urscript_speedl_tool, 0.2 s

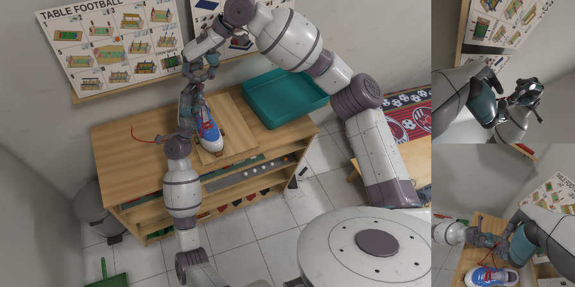R -49 621 644, 0 100 -9, -100 -1 -8, 0, tips 24 49 133, 28 65 136, 9 56 78. L -43 650 640, 58 -82 -3, 13 12 -98, 6, tips 24 -40 133, 27 -77 136, 9 -54 92. Base. Camera 1826, 0 84 54, 100 0 0

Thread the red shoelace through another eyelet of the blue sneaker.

speedl(in_tool([0.000, 0.000, 0.000, 0.00, 0.00, 0.00]), a=5) # right
rq_move(255) # right
set_thumb([0.000, 0.000, 0.000]) # right
set_index([0.000, 0.000, 0.000]) # right
set_middle([0.000, 0.000, 0.000]) # right
speedl(in_tool([0.000, 0.000, 0.000, 0.00, 0.00, 0.00]), a=5) # left
rq_move(255) # left
set_thumb([0.000, -0.026, 0.000]) # left
set_index([0.000, 0.025, 0.000]) # left
set_middle([0.000, 0.000, 0.000]) # left
set_base([0.000, 0.000, 0.00])
